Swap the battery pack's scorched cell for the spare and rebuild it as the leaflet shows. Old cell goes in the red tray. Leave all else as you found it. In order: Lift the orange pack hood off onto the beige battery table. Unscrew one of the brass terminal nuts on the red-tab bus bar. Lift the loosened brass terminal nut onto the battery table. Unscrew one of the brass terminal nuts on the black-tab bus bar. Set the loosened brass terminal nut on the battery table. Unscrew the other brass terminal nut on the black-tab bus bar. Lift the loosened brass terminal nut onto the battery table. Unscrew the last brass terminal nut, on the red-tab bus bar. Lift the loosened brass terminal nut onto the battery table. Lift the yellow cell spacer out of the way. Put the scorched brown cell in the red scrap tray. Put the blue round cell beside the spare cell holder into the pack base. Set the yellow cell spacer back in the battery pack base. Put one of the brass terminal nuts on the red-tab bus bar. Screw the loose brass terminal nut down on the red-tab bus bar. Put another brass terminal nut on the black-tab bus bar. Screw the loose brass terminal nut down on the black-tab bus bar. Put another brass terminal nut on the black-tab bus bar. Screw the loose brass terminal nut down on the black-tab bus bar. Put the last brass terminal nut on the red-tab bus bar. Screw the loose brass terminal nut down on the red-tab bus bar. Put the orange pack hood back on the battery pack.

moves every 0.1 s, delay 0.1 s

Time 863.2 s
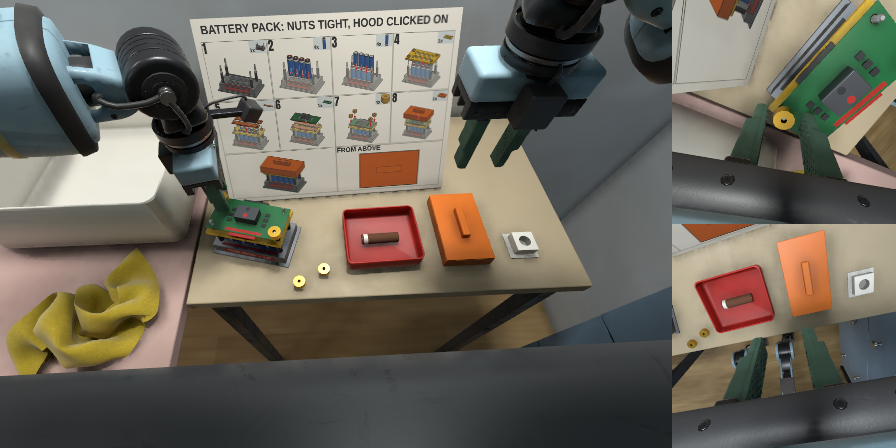C558 R543573318500600500600500505035e613536290 L453605329500600500526500403031e389536287 E497558

L522489479500476500500e507490504
L530494472500468500500e512491507
L535499469500463500500e516496510
L536500468500461499500e519497511
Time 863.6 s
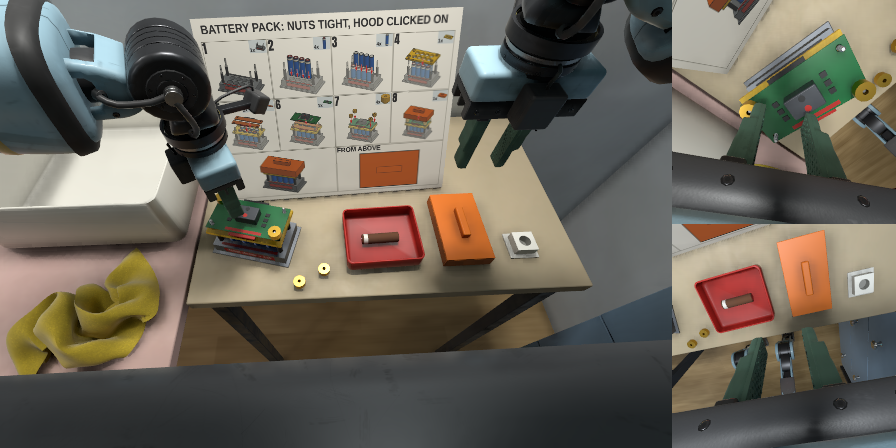C558 R543573318500600500600500505035e613536290 L461601321500600500555500416035e392533288 E497558

L535501467500460499500e523498512
L535501469500460499500e525497512
L534505469499459499503e526500512
L527515475499460500500e524506511
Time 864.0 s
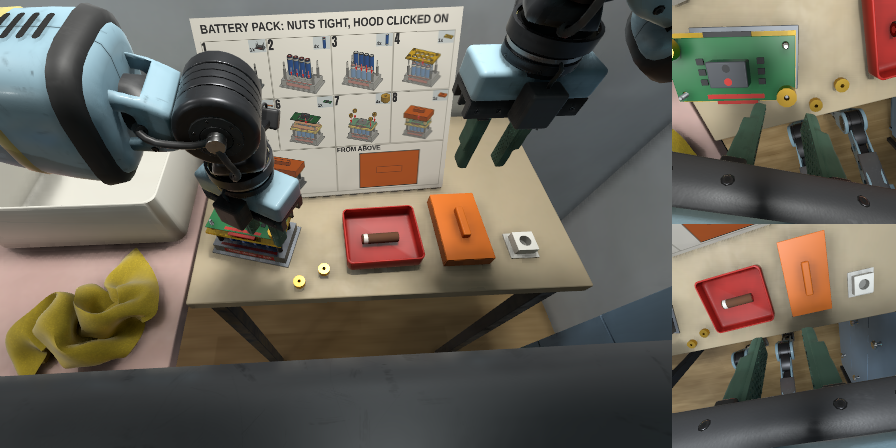C558 R543573318500600500600500505035e613536290 L477601307500600501592500461035e401531293 E497558

L516532485500461500495e519517509
L507537494500465499500
L502533498500473499500
L500522500500484500500
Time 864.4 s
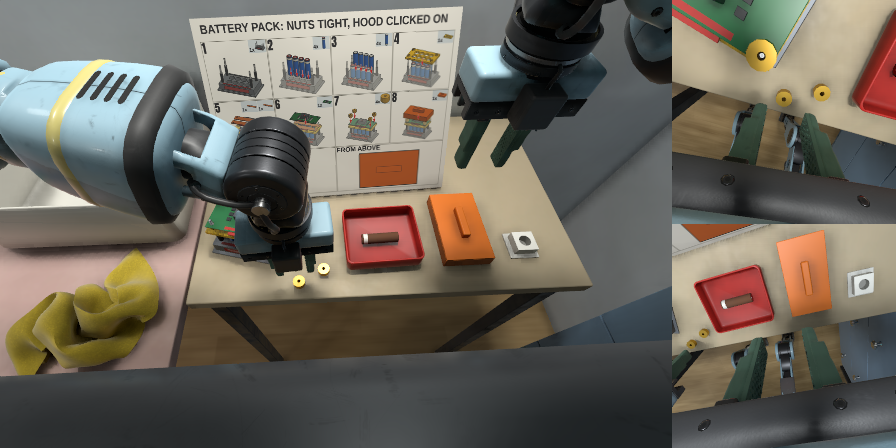C558 R543573318500600500600500505035e613536290 L485612299500600500598500517033e409537297 E497558

L500510500500493500500
hold
hold
L499503500500501500496
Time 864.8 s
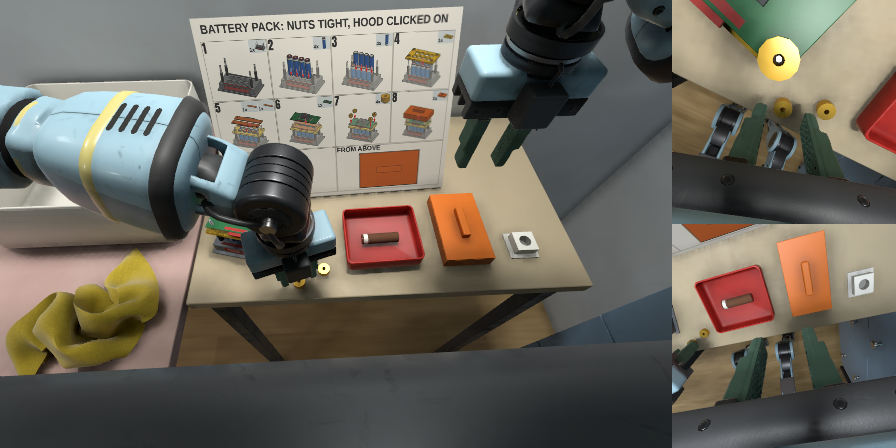C558 R543573318500600500600500505035e613536290 L485618299500600500595500532033e410541297 E497558

L499507500
L499511500500500500500
L500512500
L500510500
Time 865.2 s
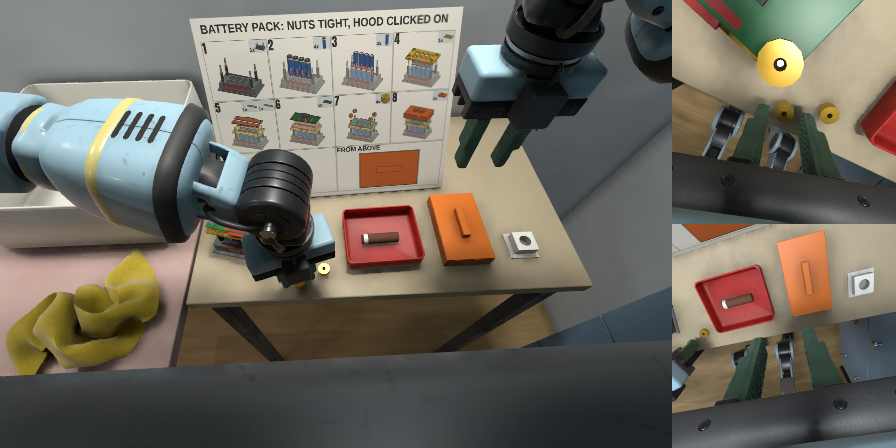C558 R543573318500600500600500505035e613536290 L484620299500600500595500532029e410543297 E497558

L500507500
hold
hold
L500500500500500500483
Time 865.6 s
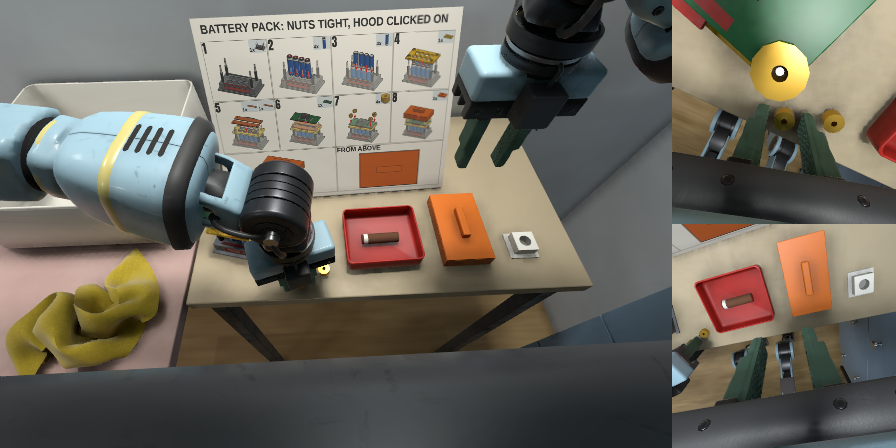C558 R543573318500600500600500505035e613536290 L484624299500600500595500532029e410545297 E497558

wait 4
L500500500500500500492
hold
hold
L500490500500496500500
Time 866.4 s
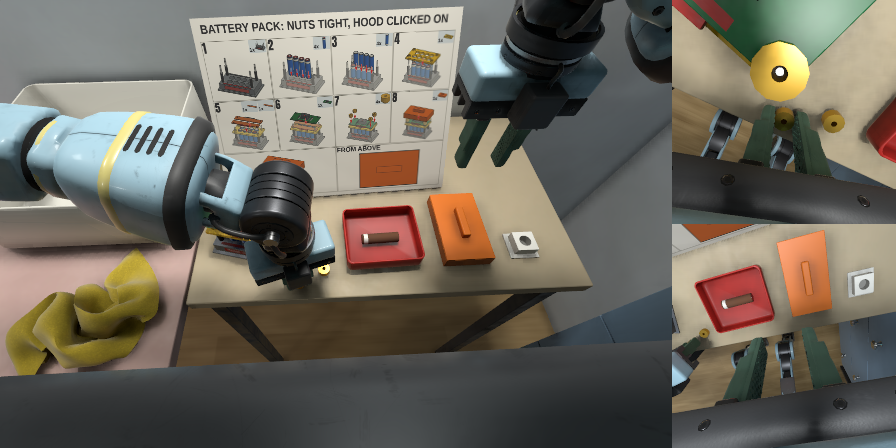C558 R543573318500600500600500505035e613536290 L484624299500600500595500532018e410545297 E497558

L500478499500491500500e496487499
L499466500500487500500e496478499
L500458501500483500500e495475498
L499457502500480500500e495476497
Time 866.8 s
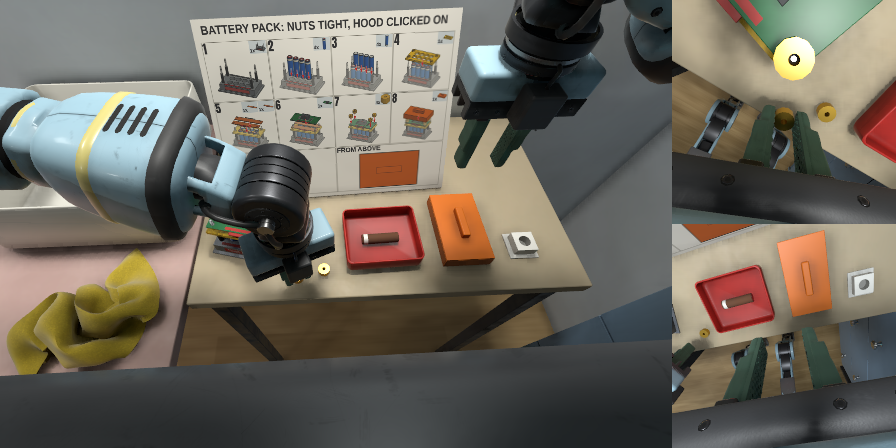C558 R543573318500600500600500505035e613536290 L484615299500600500590500543018e409540297 E497558

L499460508500477500500e496478497
L496474520499470500500e495486497
L493487534499463500500e497493498
L492495543500459499500
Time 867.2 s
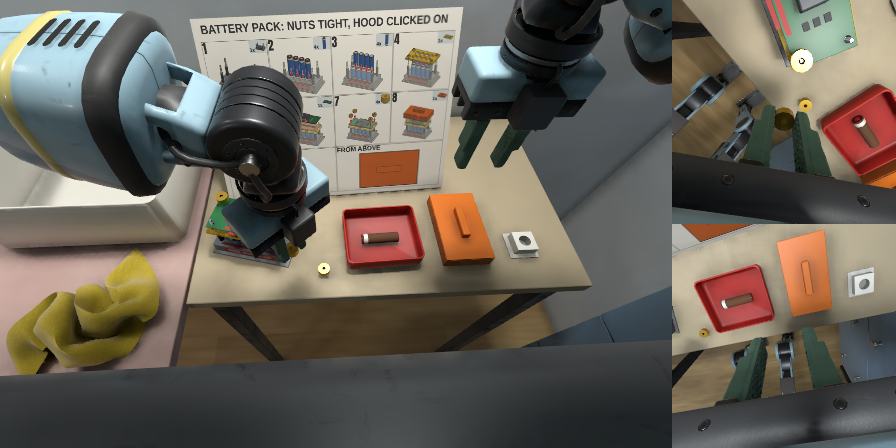C558 R543574318500600500600500505035e613537290 L483599304500600500569500573018e407531296 E497558

L491498544500459500500
L493498536500466500500
L495499525501476500500
L498499513501488500500
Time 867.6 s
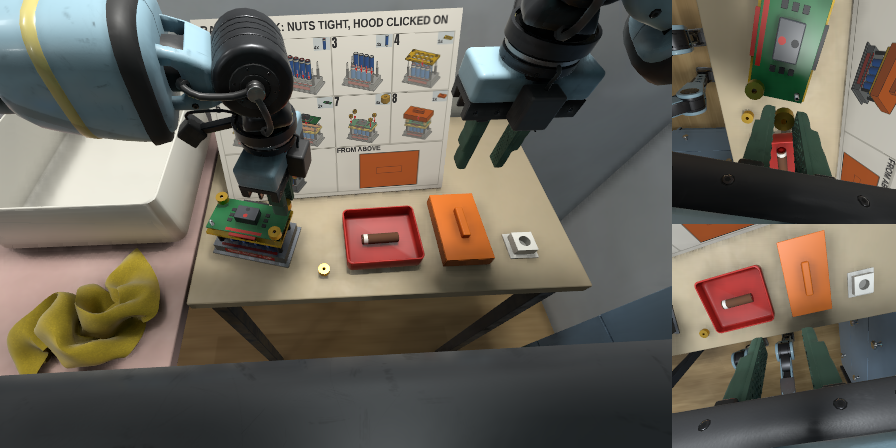C558 R543574318500600500600500505035e613537290 L480598321500600499517501599018e407531296 E497558

L499499505501496500500
hold
hold
L499503498
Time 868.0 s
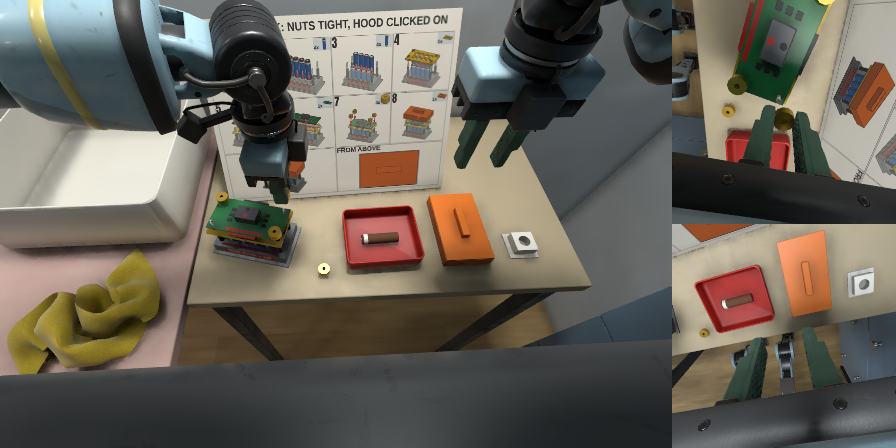C558 R543574318500600500600500505035e613537290 L479598325500600500506500600018e408531296 E497558

L498506497
L498509496
L498510496
L498508497
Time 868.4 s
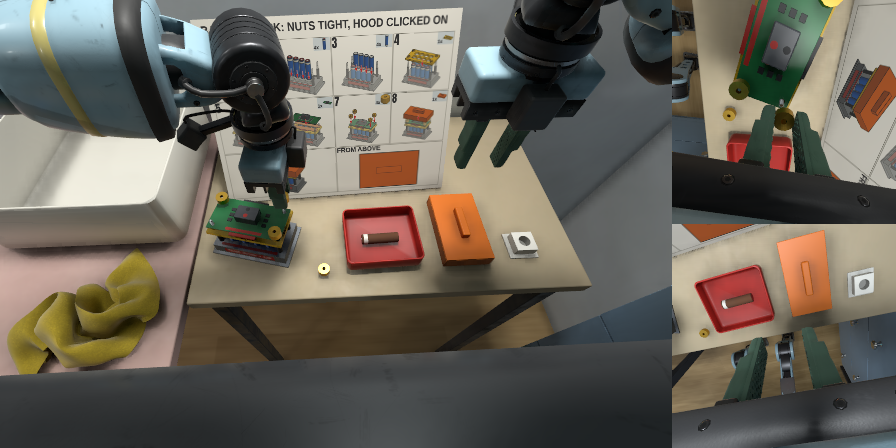C558 R543574318500600500600500505035e613537290 L479600324500600501506499600018e407532296 E497558

L499505499
hold
hold
hold
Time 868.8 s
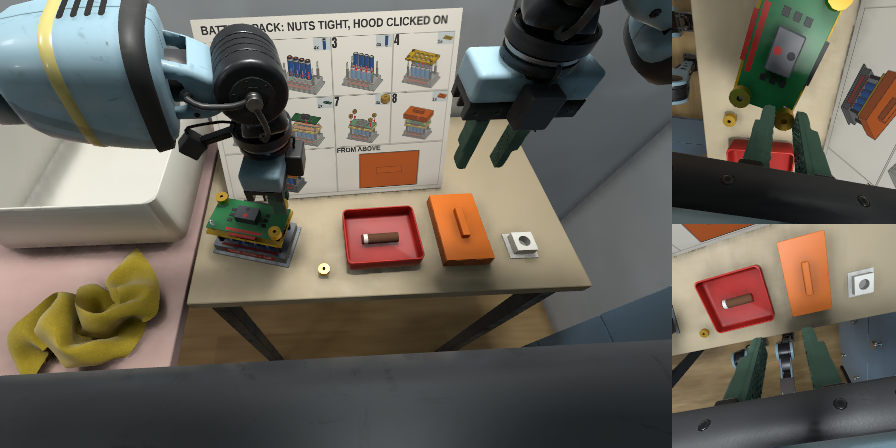C558 R543574318500600500600500505035e613537290 L478602323500600500506500600018e406534296 E497558

hold
L500501501
L500502501
L500504500
L500504500
L500505500
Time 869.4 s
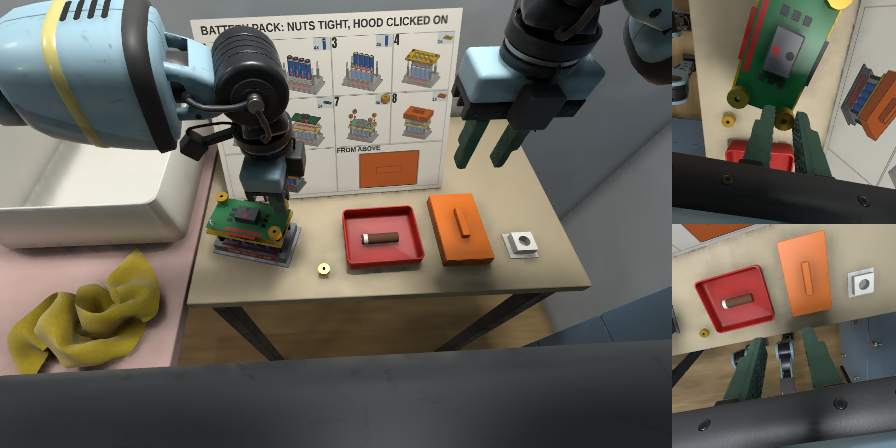C558 R543574318500600500600500505035e613537290 L478603323500600500506500600018e407534296 E497558

L500504500
L500503500
hold
hold
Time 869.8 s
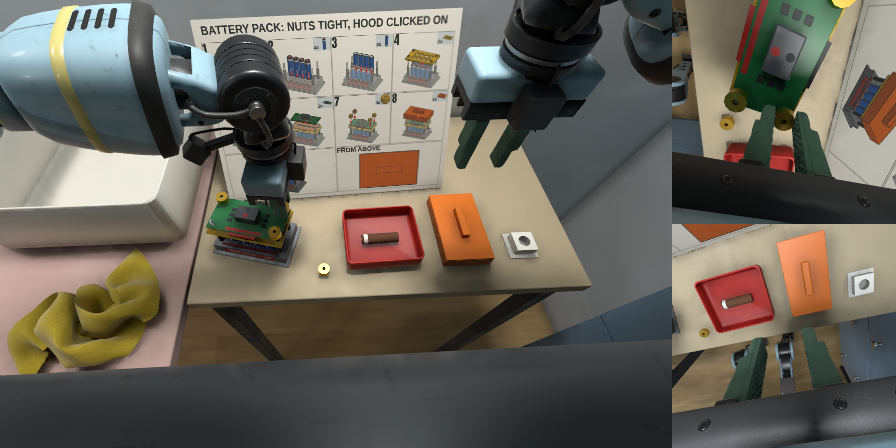C558 R543574318500600500600500505035e613537290 L478605323500600500506499600018e407535296 E497558

L500500500
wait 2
L500500500500524500500
L500500500500548500500e500499500
L500500500500557501500
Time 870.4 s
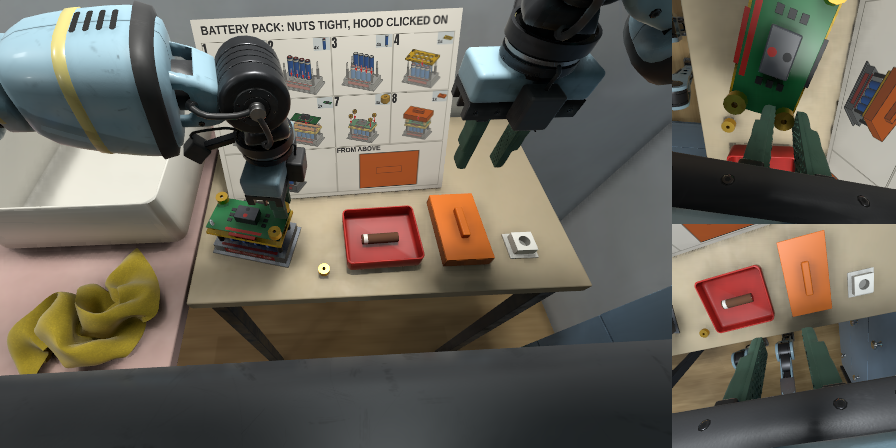C558 R543574318500600500600500505035e613537290 L478605323500600500520500598018e407536296 E497558

L500500500500557501500
L500500500500557501500
L500500500500557501500
L500500500500557501500e500499500
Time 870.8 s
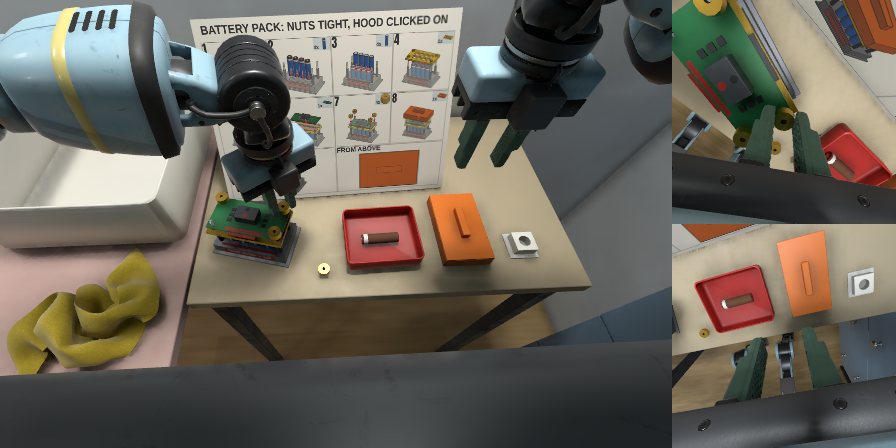C558 R543573318500600500600500505035e613537290 L479605323500600500587500549018e407536296 E497558

L500500500500558501500
L500500500500558501500
L500500500500557501500
L500500500500557501500e500499500
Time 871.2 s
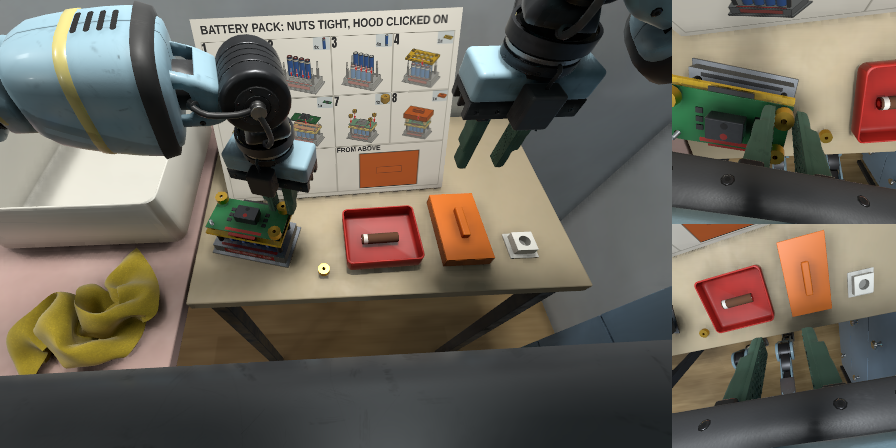C558 R543573318500600500600500505035e613536290 L479605323500600500594500465018e407536296 E497558

L500500500500557501500
L500500500500557500500
L499500500500557500500
L499500500500557501500e500499500
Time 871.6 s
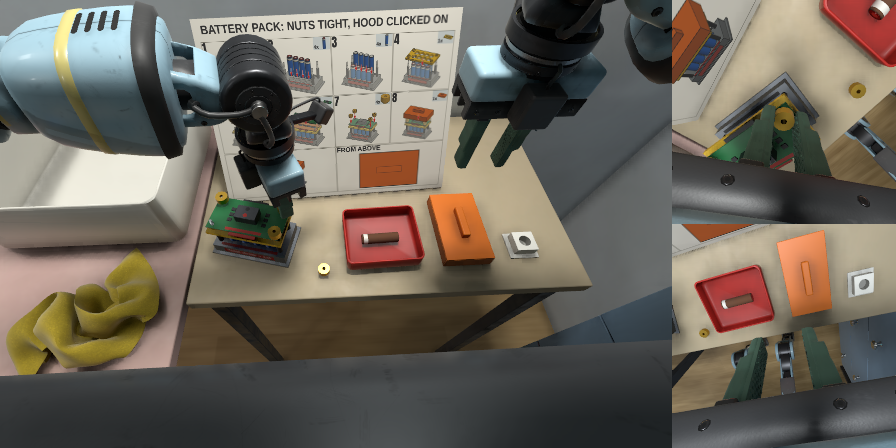C558 R543573318500600500600500505035e613536290 L479605323500600500535500406018e407537296 E497558

L499500500500558501500
L499500500500557501500
L499500500500557500500
L499500500500558501500e500499500
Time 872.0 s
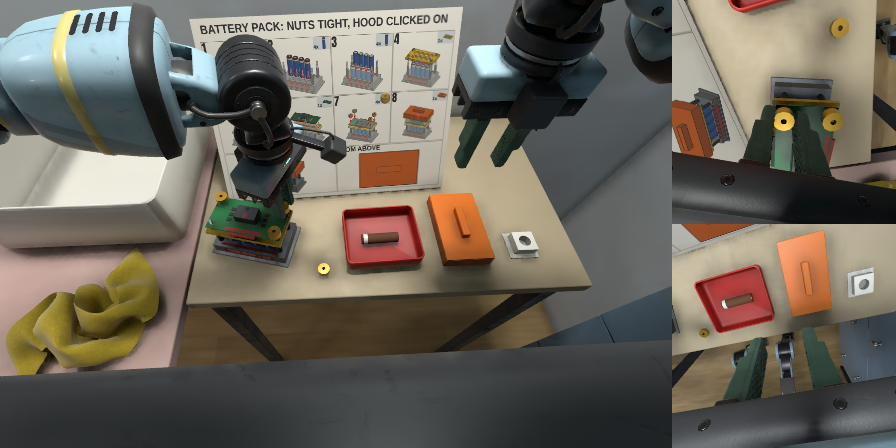C558 R543573318500600500600500505035e613536290 L479605323500600500451500413018e407537296 E497558

L499500500500557501500
L499500500500557501500
L499500500500557501500
L499500500500558501500e501498500
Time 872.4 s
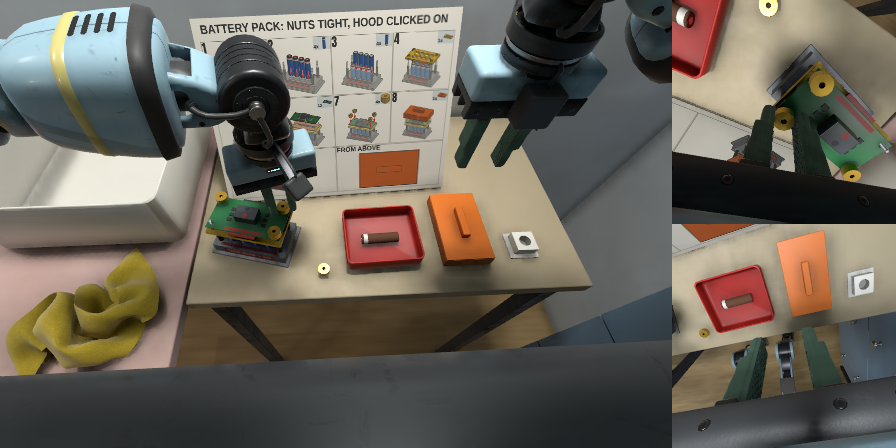C558 R543573318500600500600500505035e613536290 L479605323500600500402500480018e406537296 E497558

L499500500500558501500
L500500500500557501500
L500500500500553501500
L500500500500534501500
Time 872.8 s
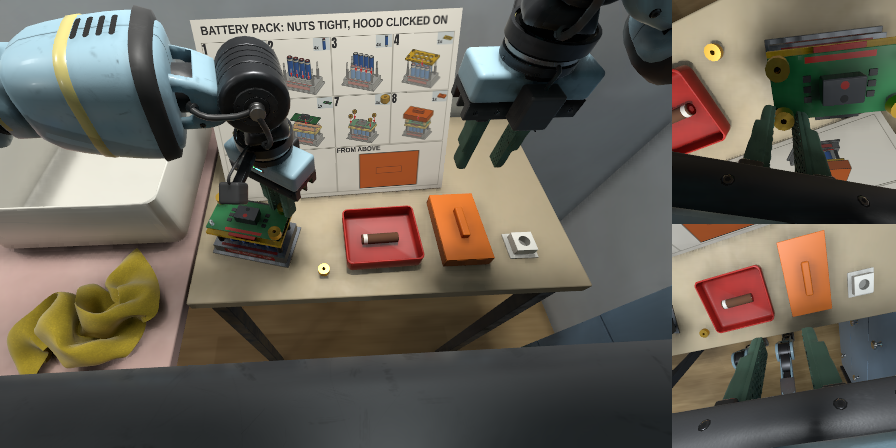C558 R543574318500600500600500505035e613537290 L479605323500600500421500562018e406538296 E497558

hold
hold
hold
L500500500500476499515e500496500
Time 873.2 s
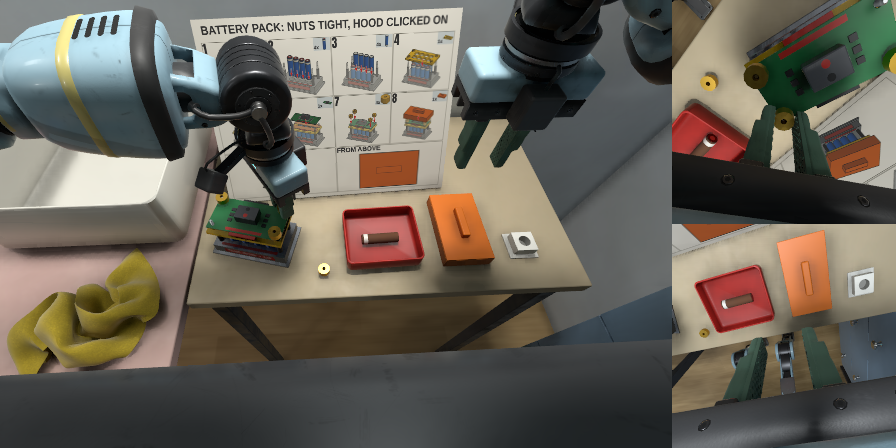C558 R543574318500600500600500505035e613537290 L479605323500600500443500582018e407538296 E497558

L500500500500452499511
L500500500501444500500
L500500500501443500500
L500500500500443499500
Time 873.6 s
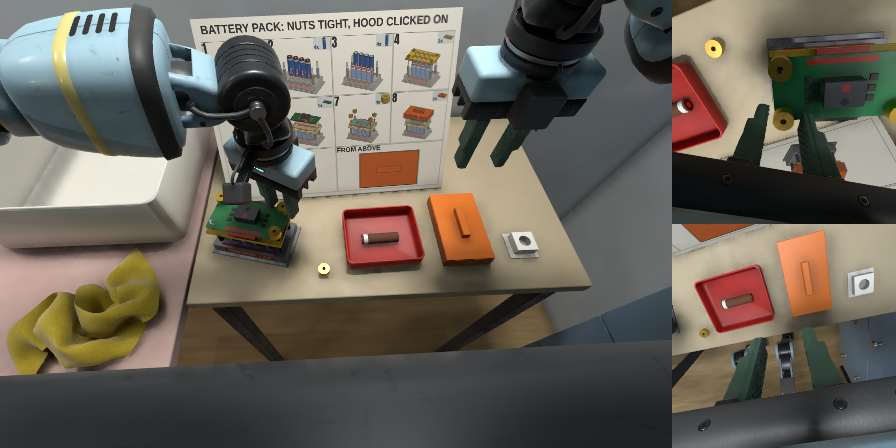C558 R543573318500600500600500505035e613536290 L479605323500600500408500539029e407537296 E497558

L500500500500443499500e500498500
L500500500500442499500
L500500500500443499500
L500500500500443499500
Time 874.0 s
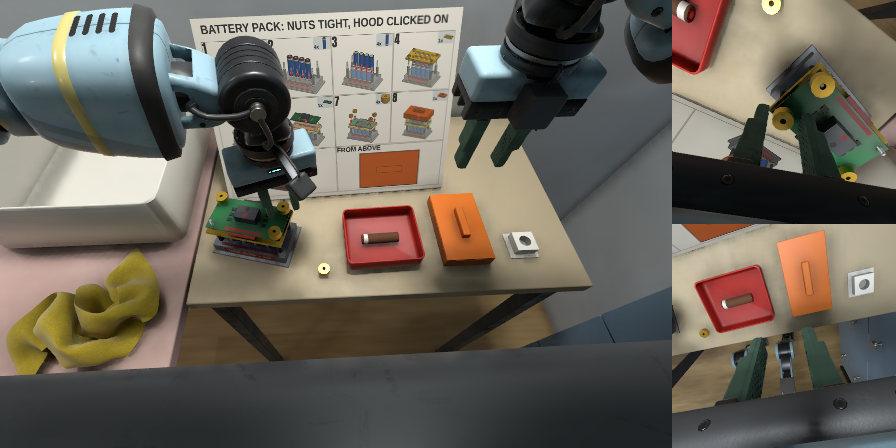C558 R543573318500600500600500505035e613536290 L479605323500600500410500455029e406537296 E497558

L500500500500442500500e501497500
L500500500500442500500
L500500501500443499500
L500501500500443499500
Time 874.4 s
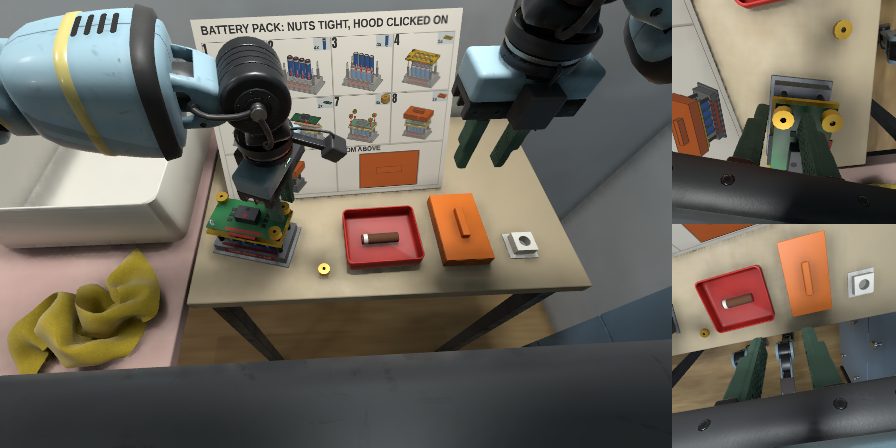C558 R543574318500600500600500505035e613537290 L479605323500600500476500403029e407537296 E497558

L500500500500443499500e500497500
L501500500500443500500
L500499500500443500500
L500500500500443499500
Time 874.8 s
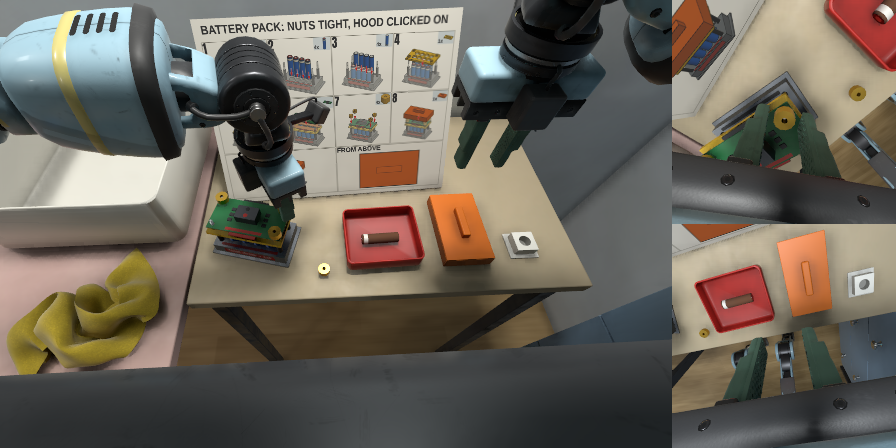C558 R543573318500600500600500505035e613537290 L479605323500600500558500419029e407536296 E497558

L500500500500443499500e500498500
L500500500500442500500
L500500500500442500500
L500500500500443499500
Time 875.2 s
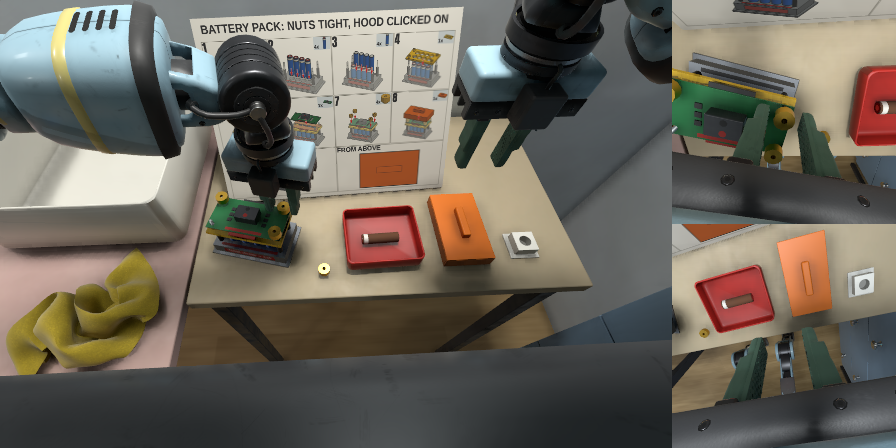C558 R543573318500600500600500505035e613536290 L479605323500600500600500492029e407536296 E497558

L500500500500443499500e501496500
L500500500500443500500
L500500500500443500500
L500500500500442499500
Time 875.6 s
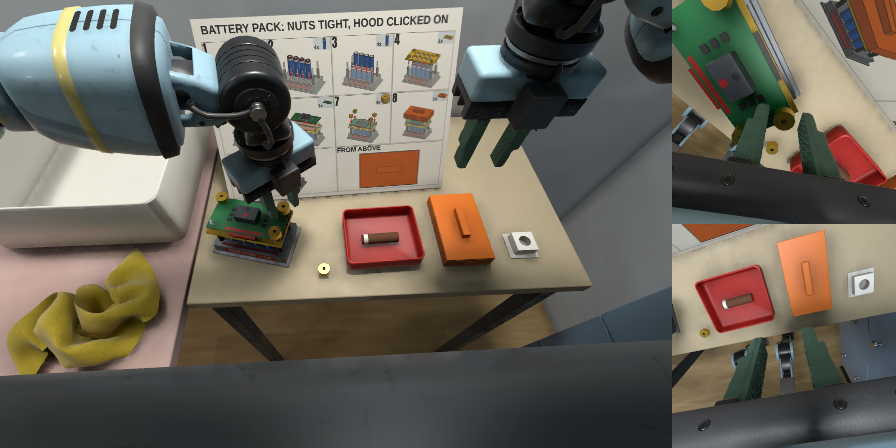C558 R543573318500600500600500505035e613536290 L479605323500600500571500570029e407535296 E497558

L500500500500447499483
L500500500500468500500
L500500500500495500500
L500500500500524500500
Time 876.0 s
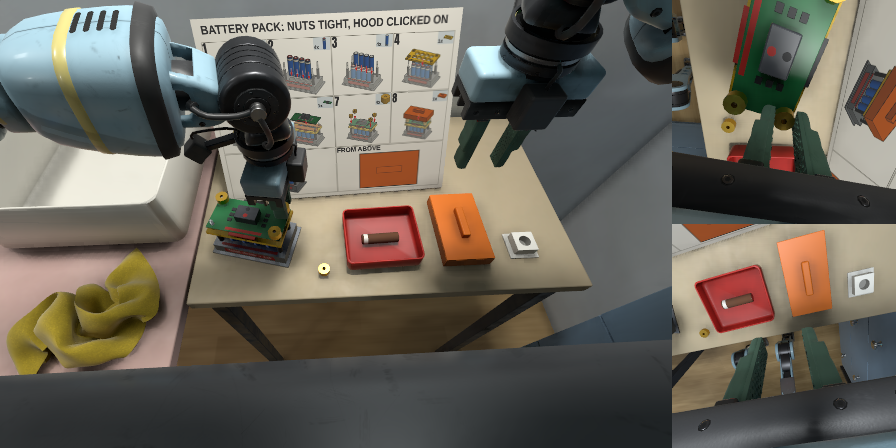C558 R543573318500600500600500505035e613537290 L479605323500600500508500600018e407536296 E497558

L500500500500546500500e500498500
L500500500500555501493
L500500500500557501504
L500500500500557501500
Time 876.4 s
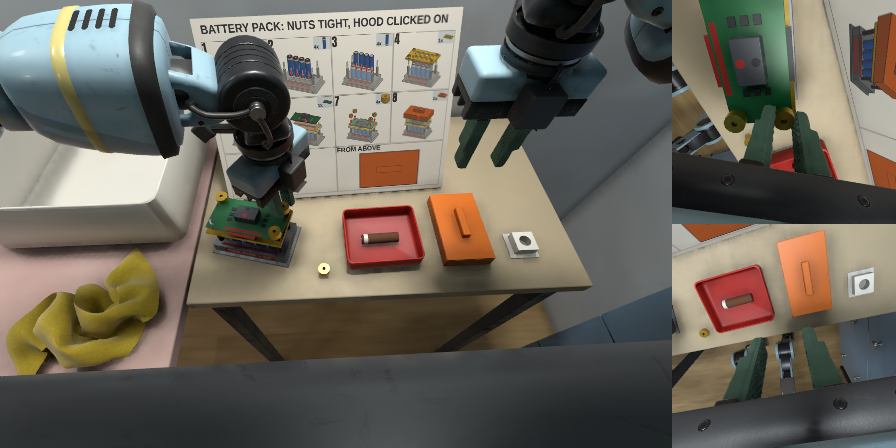C558 R543573318500600500600500505035e613536290 L479605323500600500560500580018e407535296 E497558

L500500500500557501500
L500500500500558501500e500499500
L500500500500558500500
L500500500500557501500
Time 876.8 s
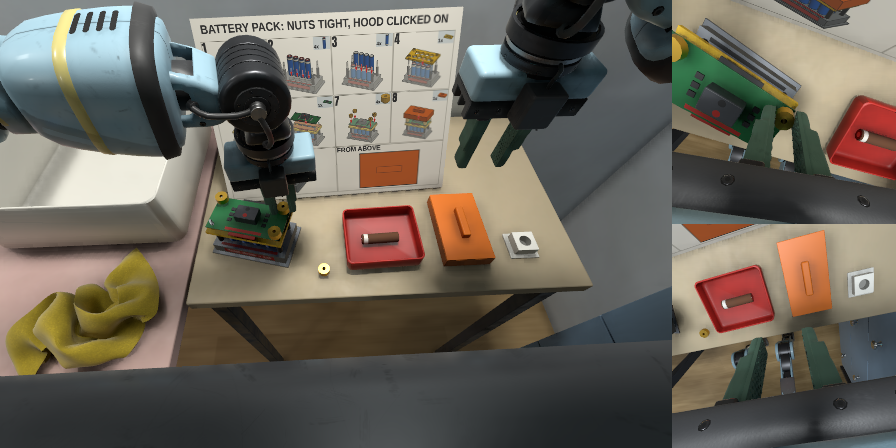C558 R543573318500600500600500505035e613536290 L479605323500600500600500506018e407536296 E497558

L500500500500557501500
L500500500500557500500e501498500
L500500500500557500500
L500500500500557501500
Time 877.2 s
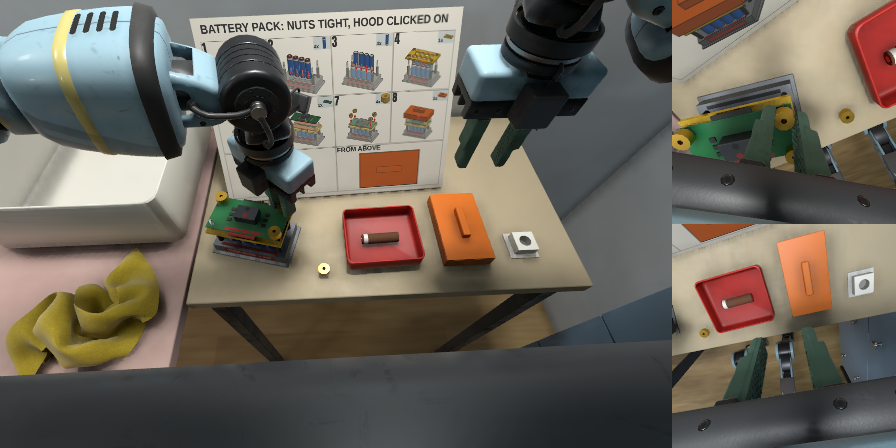C558 R543573318500600500600500505035e613536290 L479605323500600500569500428018e407536296 E497558

L500500500500557501500
L500500500500557500500
L500500500500557500500
L500500500500557500500e500498500
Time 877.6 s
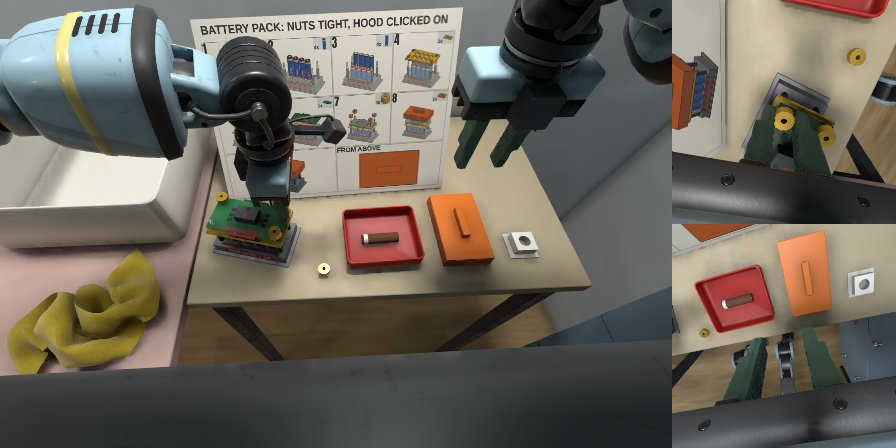C558 R543574318500600500600500505035e613537290 L479605323500600500491500400018e407537296 E497558

L500500500500557501500
L500500500500557501500
L500500500500557501500
L500500500500557500500
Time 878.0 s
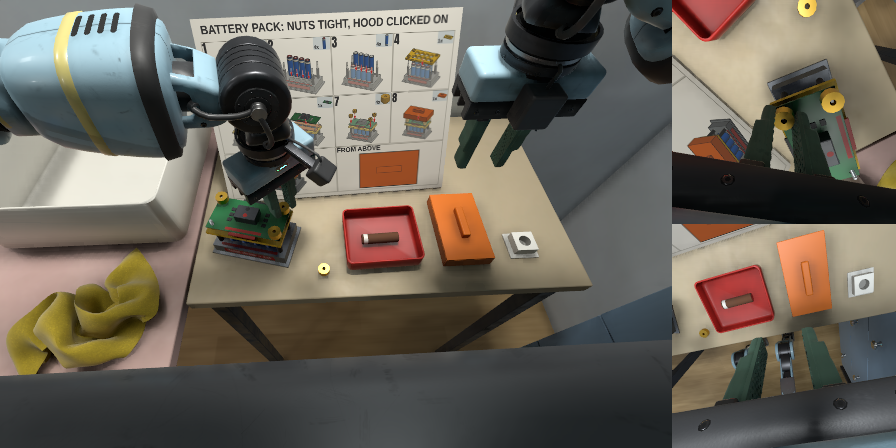C558 R543573318500600500600500505035e613536290 L479605323500600500419500442018e407537296 E497558

L500500500500557500500e500499500
L500500500500557501500
L500500500500557501500
L500500500500557501500
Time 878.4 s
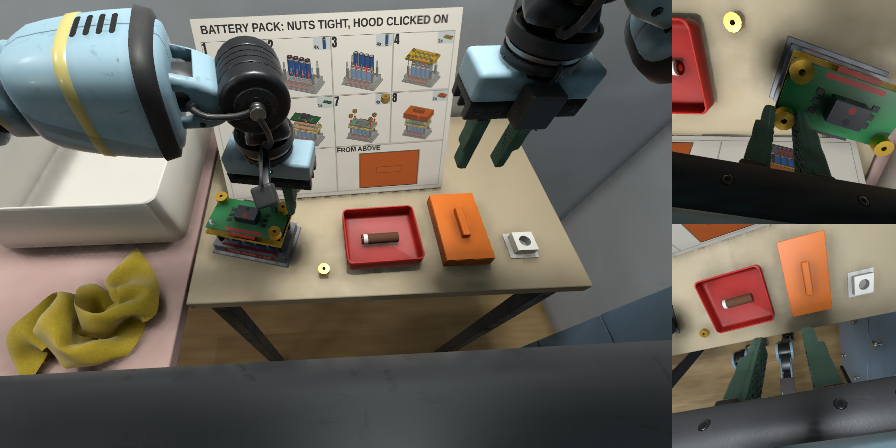C558 R543573318500600500600500505035e613536290 L479605323500600500403500524018e407537296 E497558

L500499500500553501500
L500499500500533500500
L500499500500512500500
hold
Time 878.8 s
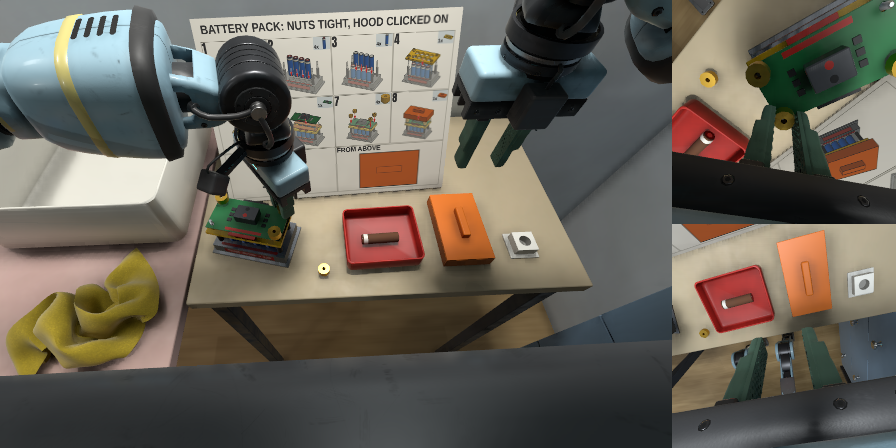C558 R543573318500600500600500505035e613536290 L479605323500600500442500581018e406538296 E497558

hold
hold
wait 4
L500498500500476500514e501495500
L500498500500452500511
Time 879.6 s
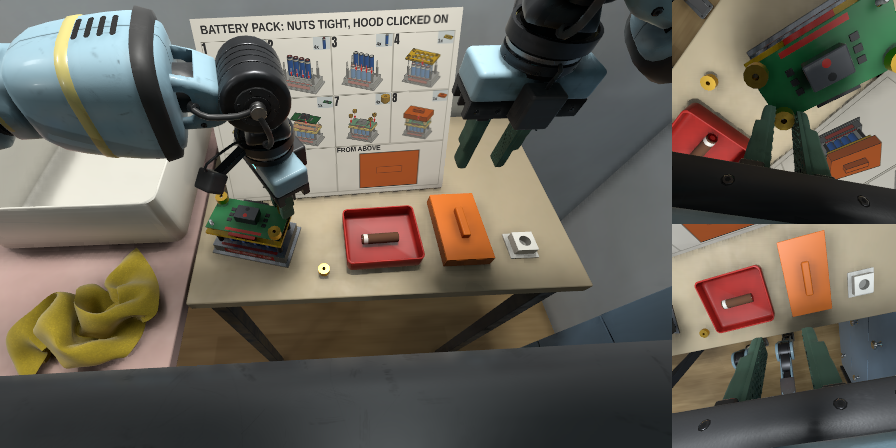C558 R543573318500600500600500505035e613536290 L479605323500600500443500582018e406538296 E497558

L500499500500444500500
L499501500500443499500
L500501500500442499500e500497500
L500501500500442500500
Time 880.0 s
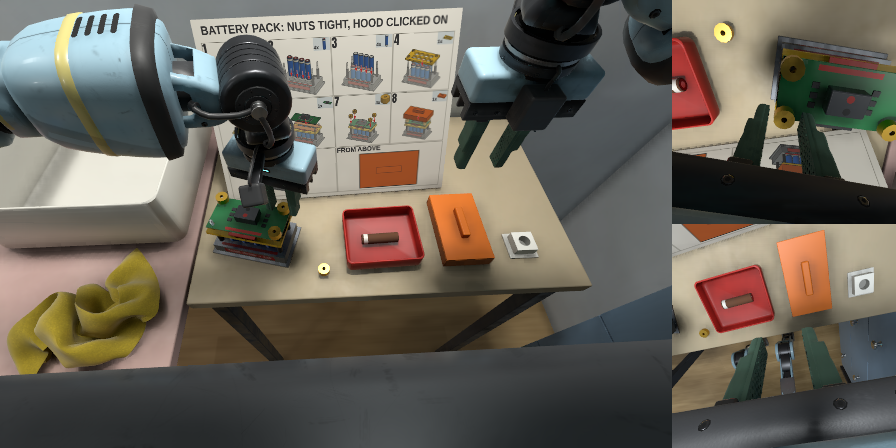C558 R543574318500600500600500505035e613537290 L479605323500600500402500519029e406538296 E497558

L500500500500443500500
L500499500500443499500
L500500500500443499500
L500500500500443500500
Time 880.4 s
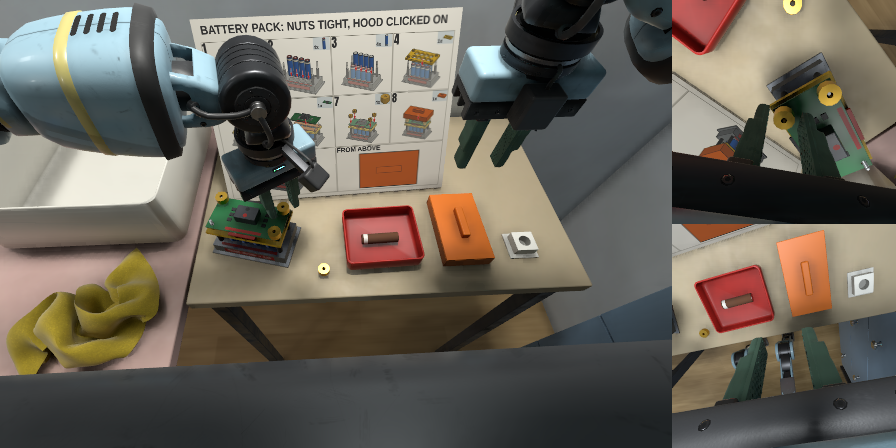C558 R543573318500600500600500505035e613537290 L479605323500600500422500437029e406537296 E497558

L500500500500443500500e500498500
L500500500500442500500
L500500500500442499500
L500500500500443499500e500498500
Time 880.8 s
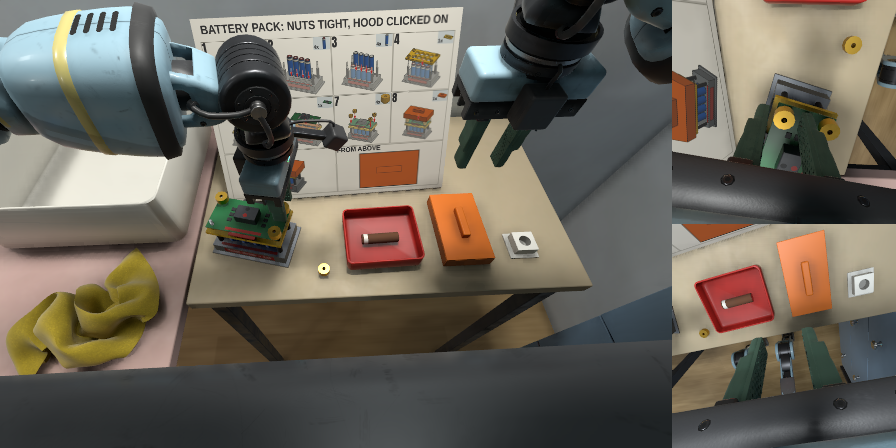C558 R543573318500600500600500505035e613536290 L479605323500600500497500400029e407537296 E497558

L500500500500443500500
L500500500500443500500
L500500500500443500500
L500500500500443500500e501496500
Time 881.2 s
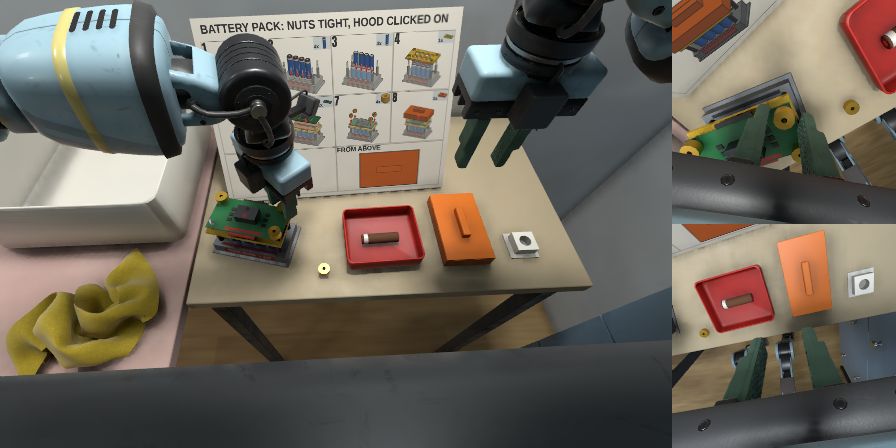C558 R543573318500600500600500505035e613536290 L479605323500600500574500433029e407536296 E497558

L500500500500443499500
L500500500500443499500
L500501499500442500500
L500500500500442500500
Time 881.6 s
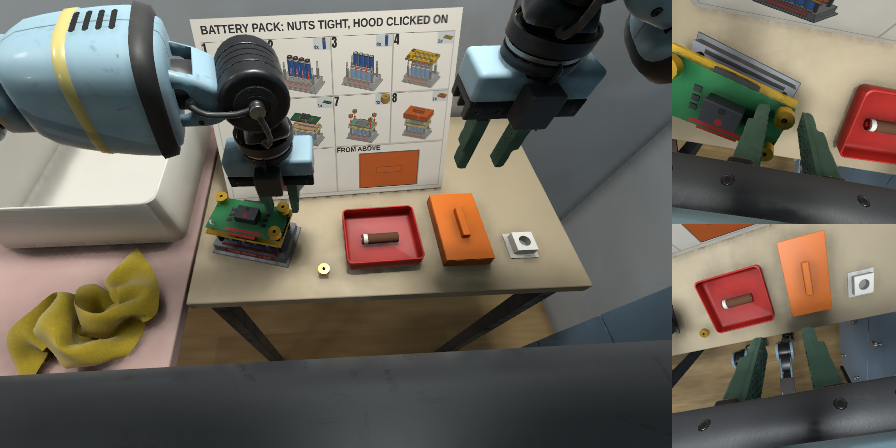C558 R543573318500600500600500505035e613537290 L479605323501600500599499513029e407536296 E497558

L500500500500443500500e501496500
L500500500500443500500
L500500500500443499500
L500500500500447499484
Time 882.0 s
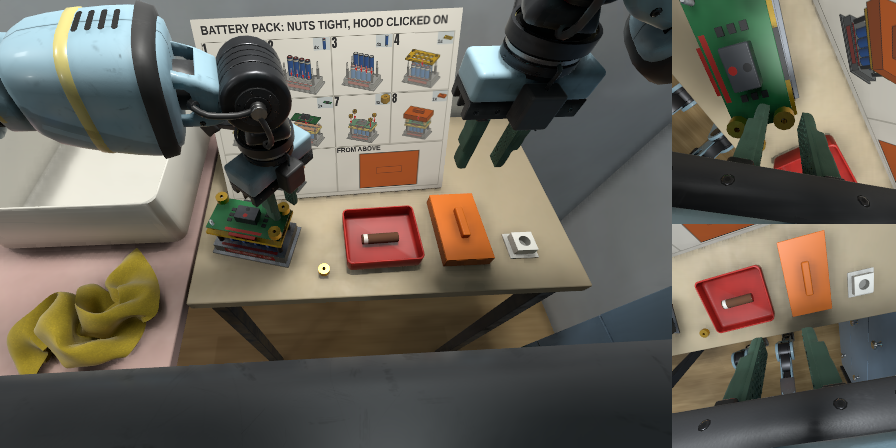C558 R543573318500600500600500505035e613537290 L479605323500600500555500584029e407535296 E497558

L500500500500468500500
L500500500500494500500
L500500500500524500500
L500500500500546501500e500498500
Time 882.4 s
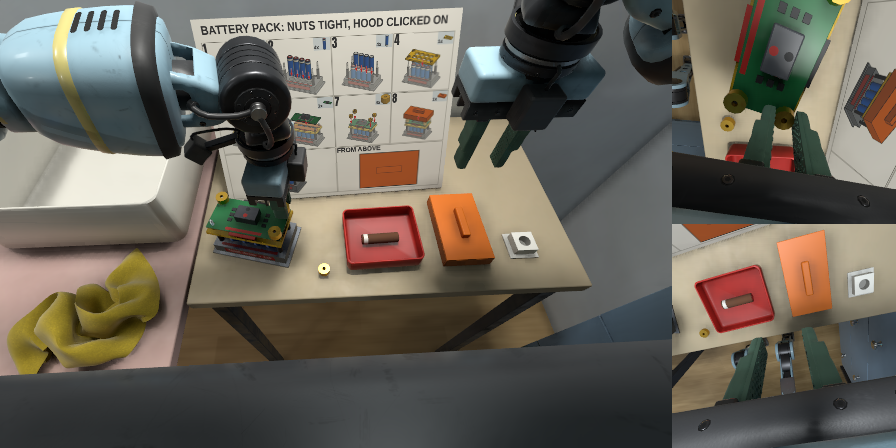C558 R543574318500600500600500505035e613537290 L479605323500600500510500600018e407536296 E497558

L500500500500555501493
L500500500500557501504
L500500500500558500500
L500500500500557500500e500499500
